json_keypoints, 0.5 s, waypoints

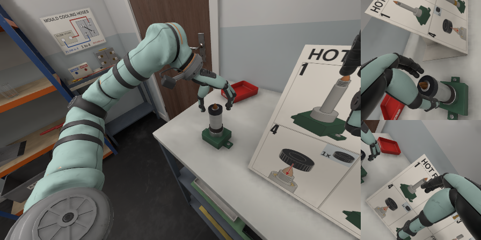R 405 18 283, 0 0 -100, 100 0 0, 81, tips 13 -10 103, 18 89 104, 3 90 105. L 500 217 136, 0 0 -100, -58 82 0, 55, tips 13 -5 104, 18 -73 106, 4 -73 105. Base. Head 41 27. Camera 226 61 374, 50 58 -64, 62 -76 -20
{"right": {"points": [405.3, 18.1, 403.1, 354.6, 17.9, 283.3, 455.2, 18.0, 283.0], "thumb": [12.6, -10.3, 103.3], "index": [17.8, 89.0, 104.3], "middle": [3.4, 89.6, 105.3]}, "left": {"points": [500.5, 217.4, 255.9, 478.7, 248.0, 135.9, 522.3, 186.6, 135.9], "thumb": [12.9, -5.4, 104.5], "index": [17.7, -73.2, 105.5], "middle": [3.5, -73.2, 105.3]}, "base": [0.0, 0.0, 0.000], "head": [0.708, 0.473]}

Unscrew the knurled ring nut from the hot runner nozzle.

{"right": {"points": [404.8, 17.4, 402.5, 354.1, 17.3, 282.7, 454.7, 17.3, 282.4]}, "left": {"points": [501.3, 218.5, 251.9, 483.8, 240.9, 131.8, 517.2, 193.8, 132.0], "thumb": [12.9, -11.6, 104.4], "index": [17.7, -59.7, 105.1], "middle": [3.6, -61.5, 105.3]}, "base": [0.0, 0.0, 0.001]}
